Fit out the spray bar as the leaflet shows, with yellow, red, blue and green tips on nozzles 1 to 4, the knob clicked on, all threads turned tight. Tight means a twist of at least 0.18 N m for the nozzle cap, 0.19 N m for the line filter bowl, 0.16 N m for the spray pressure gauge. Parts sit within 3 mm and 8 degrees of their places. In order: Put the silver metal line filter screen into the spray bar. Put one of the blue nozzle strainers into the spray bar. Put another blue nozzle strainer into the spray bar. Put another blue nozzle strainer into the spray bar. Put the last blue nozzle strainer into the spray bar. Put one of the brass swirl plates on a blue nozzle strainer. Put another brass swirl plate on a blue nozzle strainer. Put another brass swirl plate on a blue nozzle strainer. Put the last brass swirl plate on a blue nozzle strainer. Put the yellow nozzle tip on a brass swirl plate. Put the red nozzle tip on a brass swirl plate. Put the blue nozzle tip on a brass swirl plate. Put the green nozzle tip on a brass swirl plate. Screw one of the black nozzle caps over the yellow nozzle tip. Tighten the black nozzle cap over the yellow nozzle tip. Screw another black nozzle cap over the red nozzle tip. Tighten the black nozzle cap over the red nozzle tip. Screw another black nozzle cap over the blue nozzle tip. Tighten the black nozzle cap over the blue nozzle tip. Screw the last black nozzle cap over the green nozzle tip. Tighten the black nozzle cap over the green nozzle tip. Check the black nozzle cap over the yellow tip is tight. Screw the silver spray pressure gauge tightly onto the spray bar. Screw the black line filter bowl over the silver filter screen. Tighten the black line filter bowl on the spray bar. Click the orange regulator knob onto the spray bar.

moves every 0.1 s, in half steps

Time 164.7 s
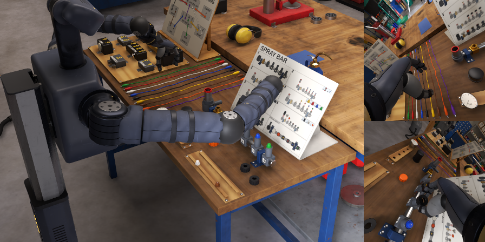C533 R545750630501600500449501586027t515525624i524566626m506567625r490543556l478542551e520695544 L472727708500600500420500440060t515491624i524416625m506415626r490460566l479461560e375681719

hold
R498502499
R498506499
R498510499
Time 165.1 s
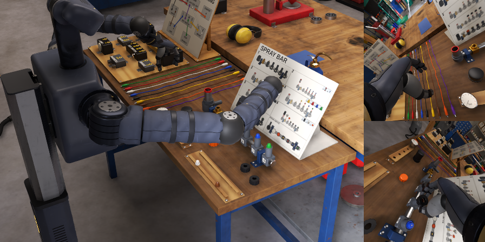C533 R545751630501600500449501586027t514525624i524566626m506567625r490543556l478542551e520696544 L472727708500600500420500440060t515491624i524416625m506415626r490460566l479461560e375681719

R500512500501500503500
R500512500
R500510500
R500506500
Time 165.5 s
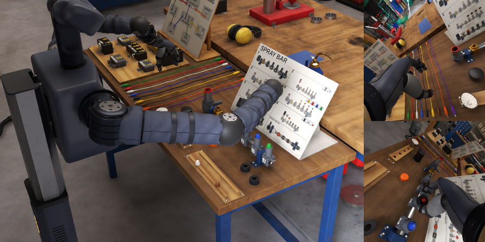C533 R544753630499600500449500586027t514525624i524566626m506567625r490543556l478542551e520697545 L472727708500600500420500440060t515491624i524416625m506415626r490460566l479461560e375681719

R500506500t502510498
R500508500
hold
R502500501
hold
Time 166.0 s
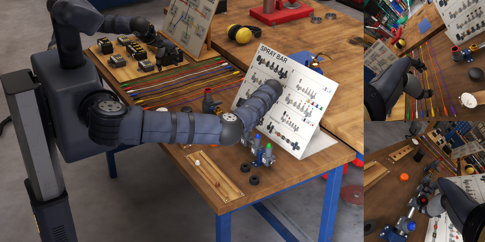C533 R545753630499600500449500586027t514524624i524566626m506567625r490543556l478542551e519697545 L472727708500600500420500440060t515491624i524416625m506415626r490460566l479461560e375681719

R500502500
hold
hold
hold
R500502500500538500500
